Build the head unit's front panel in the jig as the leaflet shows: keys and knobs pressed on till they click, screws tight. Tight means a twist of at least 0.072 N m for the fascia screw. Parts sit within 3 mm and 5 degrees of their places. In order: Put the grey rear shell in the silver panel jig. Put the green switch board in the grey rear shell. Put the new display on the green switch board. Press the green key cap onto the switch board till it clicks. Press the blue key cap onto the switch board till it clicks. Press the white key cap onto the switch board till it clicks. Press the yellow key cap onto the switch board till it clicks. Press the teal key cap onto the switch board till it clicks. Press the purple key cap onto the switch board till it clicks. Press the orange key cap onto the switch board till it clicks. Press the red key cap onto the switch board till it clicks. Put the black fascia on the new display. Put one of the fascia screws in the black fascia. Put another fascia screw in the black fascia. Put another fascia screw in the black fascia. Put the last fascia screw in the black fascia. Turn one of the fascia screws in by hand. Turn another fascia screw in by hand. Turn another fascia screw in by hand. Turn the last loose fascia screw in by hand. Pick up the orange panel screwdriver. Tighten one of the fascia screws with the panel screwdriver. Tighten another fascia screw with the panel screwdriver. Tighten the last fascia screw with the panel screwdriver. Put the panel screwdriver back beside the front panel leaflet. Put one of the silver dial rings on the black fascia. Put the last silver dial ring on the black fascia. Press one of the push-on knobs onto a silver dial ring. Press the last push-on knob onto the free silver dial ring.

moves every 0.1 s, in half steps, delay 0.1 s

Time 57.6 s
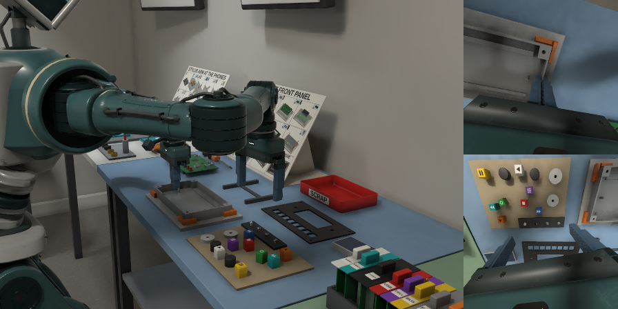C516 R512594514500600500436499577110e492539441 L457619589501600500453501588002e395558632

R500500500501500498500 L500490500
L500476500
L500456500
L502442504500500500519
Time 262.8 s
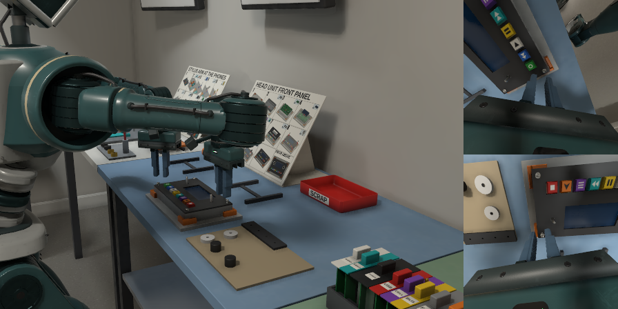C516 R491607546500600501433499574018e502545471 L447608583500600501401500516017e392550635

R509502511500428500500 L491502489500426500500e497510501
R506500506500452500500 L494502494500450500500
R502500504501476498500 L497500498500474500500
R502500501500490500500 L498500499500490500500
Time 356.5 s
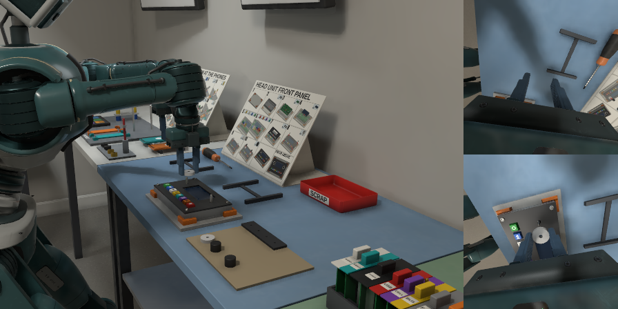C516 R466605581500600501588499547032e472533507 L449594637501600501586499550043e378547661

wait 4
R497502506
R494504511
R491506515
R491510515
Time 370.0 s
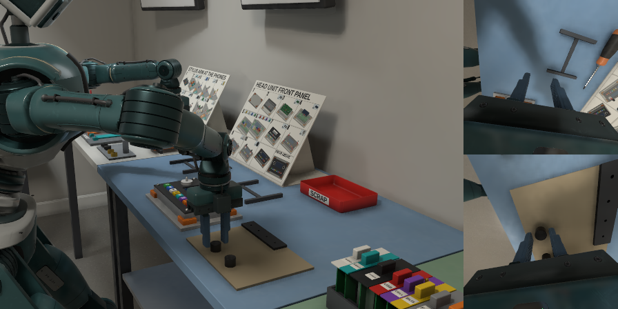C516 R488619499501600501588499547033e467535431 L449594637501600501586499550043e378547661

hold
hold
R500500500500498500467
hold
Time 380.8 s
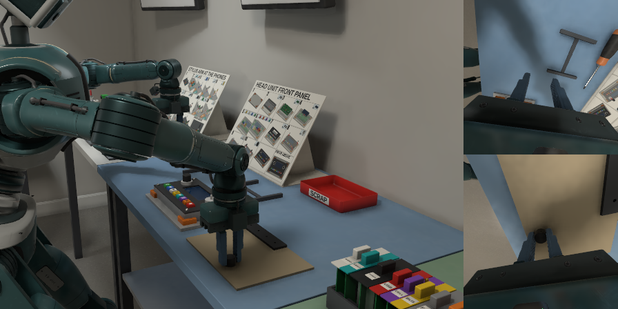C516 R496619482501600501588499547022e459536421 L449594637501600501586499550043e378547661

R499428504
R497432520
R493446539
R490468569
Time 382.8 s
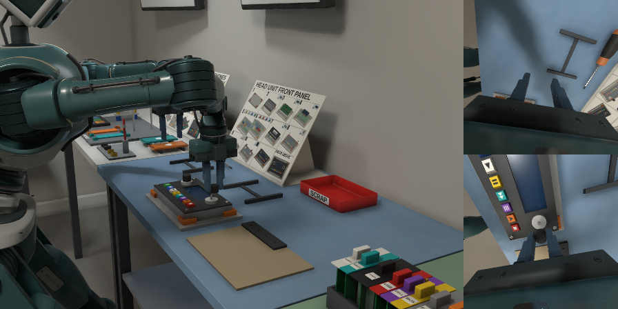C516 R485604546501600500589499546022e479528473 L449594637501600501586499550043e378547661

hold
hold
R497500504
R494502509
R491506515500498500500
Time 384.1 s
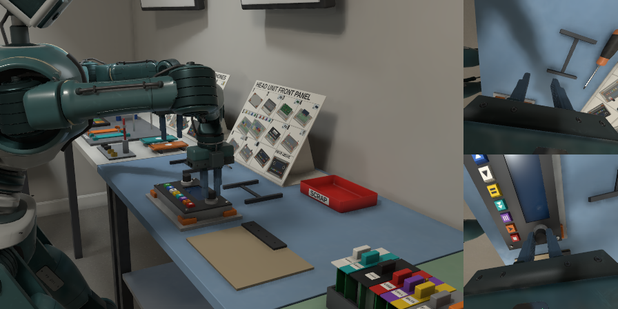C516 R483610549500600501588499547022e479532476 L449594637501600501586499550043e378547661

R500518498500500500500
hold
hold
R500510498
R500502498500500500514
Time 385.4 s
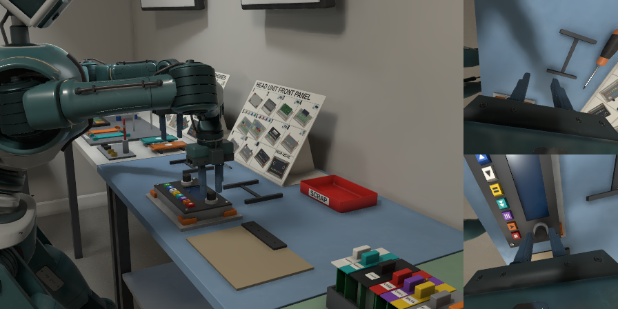C516 R483606548501600501588498547031e479531475 L449594637501600501586499550043e378547661

R509464428
R511476402
R513482391e479486399
R513482393e471486399
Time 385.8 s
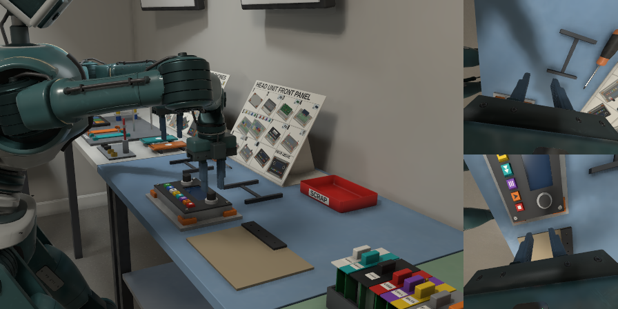C516 R485599531501600501588498547031e477526460 L449594637501600501586499550043e378547661

R513482393e465492402
R513484393498500502500
R515484391
R513484391
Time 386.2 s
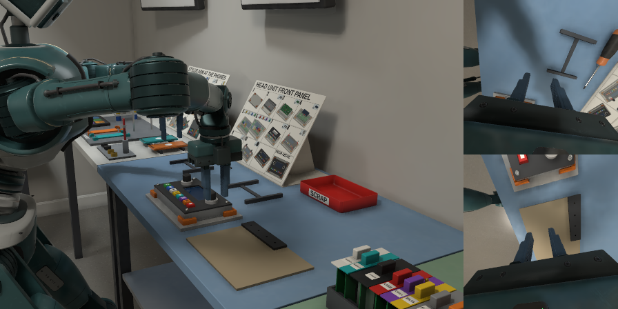C516 R488595508501600501588499547031e470524438 L449594637501600501586499550043e378547661

R513484391
R514484399
R510488421
R505492448e469500470
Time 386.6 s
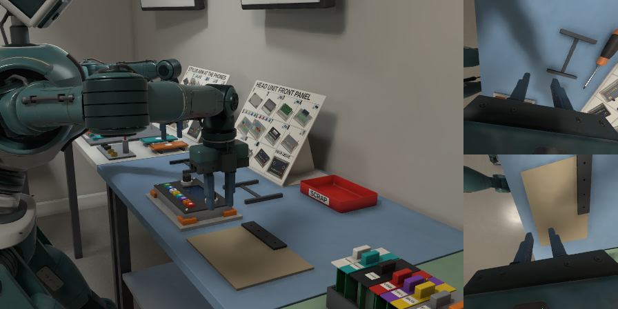C516 R491592485501600501588499547031e457527420 L449594637501600501586499550043e378547661

R503496474
hold
hold
hold
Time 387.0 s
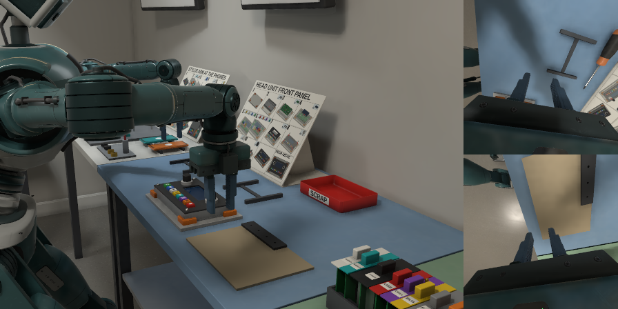C516 R491591480501600501588499547031e452528415 L449594637501600501586499550043e378547661

hold
hold
hold
hold
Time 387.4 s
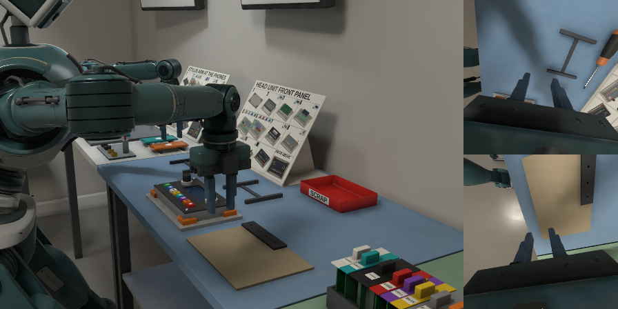C516 R491591481501600500588499547031e453528416 L449594637501600501586499550043e378547661

hold
hold
hold
hold
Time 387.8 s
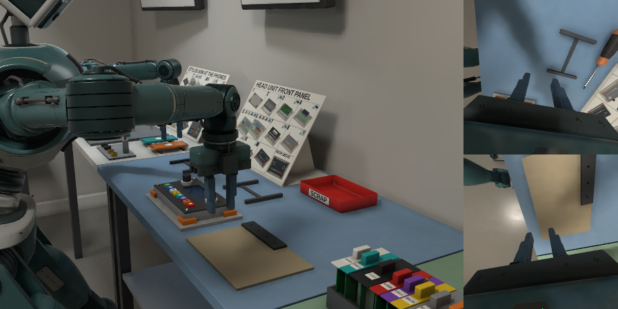C516 R491591481501600500588499547031e453528416 L449594637501600501586499550043e378547661

done
